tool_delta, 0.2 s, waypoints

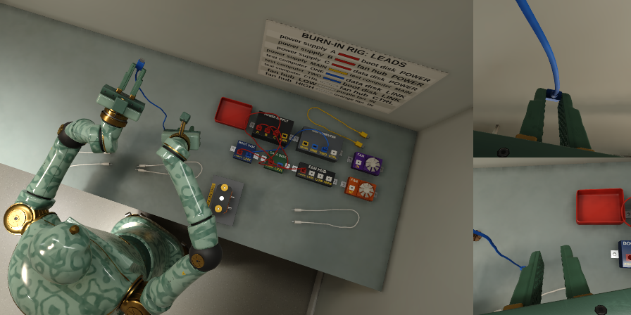R -158 998 285, 4 82 57, 100 0 -6, 22. L -250 744 370, 50 -36 79, -84 -43 33, 16. Base. Camera 1272, 1 98 19, 100 -1 0

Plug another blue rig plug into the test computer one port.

R501501500 L499496501500500500484 B501500503
